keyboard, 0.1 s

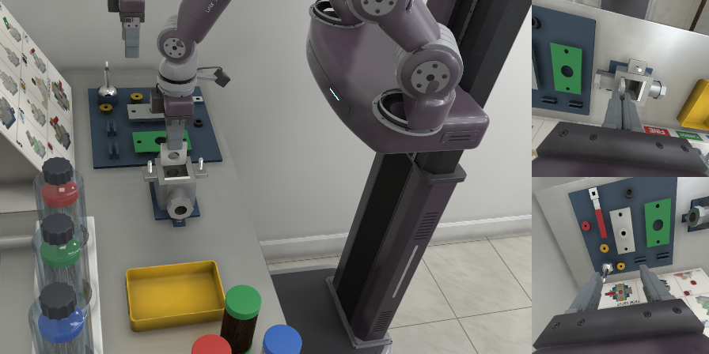R -204 651 1153, -1 100 0, 25 0 -97, 66. L -78 715 910, 1 100 0, 27 0 -96, 6. Base. Camera 1698, 9 65 76, 99 -14 0

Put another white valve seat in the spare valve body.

L> f3 s1 x6
